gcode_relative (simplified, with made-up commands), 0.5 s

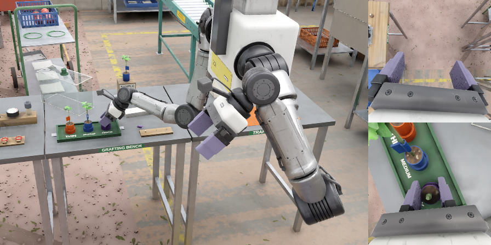R 460 -446 50, 63 -14 -77, -22 -98 0, 35. L 301 482 527, 70 -1 -71, -9 -99 -7, 94. Camera 547 1211 1020, -23 -83 -51, -97 24 5

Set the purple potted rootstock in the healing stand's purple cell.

T1 G91 G1 X0.4 Y-0.1 Z-0.5 A0.1 B-0.1 C0.0 S47.1
